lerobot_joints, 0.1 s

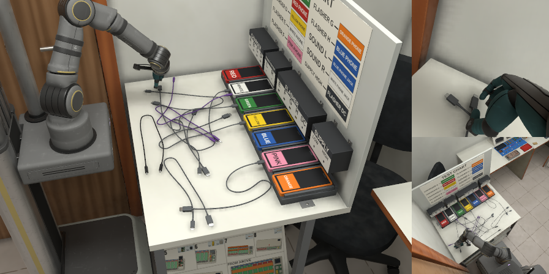R joints -60 26 -39 119 80 47 -101, 371 266 838, -16 6 -98, 35 94 0, 12, tips 14 22 90, 15 56 91, 6 37 62. Torso joints 487. Base. Camera 255 -1138 1760, 16 74 -65, 97 -22 -1
{"j1.pos": -60.4, "j2.pos": 26.4, "j3.pos": -38.7, "j4.pos": 119.3, "j5.pos": 79.5, "j6.pos": 47.4, "j7.pos": -100.9, "grip.pos": 15, "thumb_x.pos": 14.2, "thumb_y.pos": 21.7, "thumb_z.pos": 90.2, "index_x.pos": 14.7, "index_y.pos": 56.3, "index_z.pos": 91.5, "middle_x.pos": 5.6, "middle_y.pos": 36.7, "middle_z.pos": 62.0, "t1.pos": 486.7, "forward.pos": 0.0, "left.pos": 0.0, "turn_left.pos": 0.0}

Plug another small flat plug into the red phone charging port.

{"j1.pos": -59.3, "j2.pos": 28.3, "j3.pos": -37.2, "j4.pos": 119.6, "j5.pos": 82.5, "j6.pos": 46.9, "j7.pos": -103.8, "grip.pos": 15, "thumb_x.pos": 14.3, "thumb_y.pos": 21.5, "thumb_z.pos": 90.2, "index_x.pos": 14.7, "index_y.pos": 56.3, "index_z.pos": 91.4, "middle_x.pos": 5.6, "middle_y.pos": 37.1, "middle_z.pos": 61.3, "t1.pos": 486.7, "forward.pos": 0.0, "left.pos": 0.0, "turn_left.pos": 0.0}
